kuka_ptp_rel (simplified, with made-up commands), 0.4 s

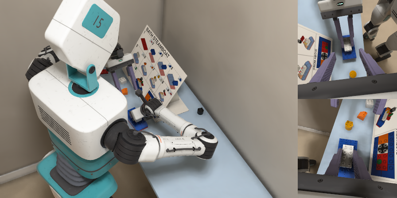R joints 64 27 -97 107 -126 44 13, 391 78 56, 15 58 -80, 97 -25 0, 30. L joints 41 45 -38 103 -89 92 -62, 410 149 155, -15 -54 -83, -97 26 0, 69. Torso joints 388. Base. Camera -416 -739 1433, 50 45 -74, 69 -72 2

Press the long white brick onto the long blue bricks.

R: PTP_REL {A1 -1.15, A2 -0.34, A3 -0.58, A4 -1.35, A5 -0.79, A6 -0.57, A7 -0.49}
R: GRIP(20.4)
L: PTP_REL {A1 0.05, A2 -0.08, A3 -0.03, A4 -0.24, A5 0.01, A6 0.04, A7 -0.13}
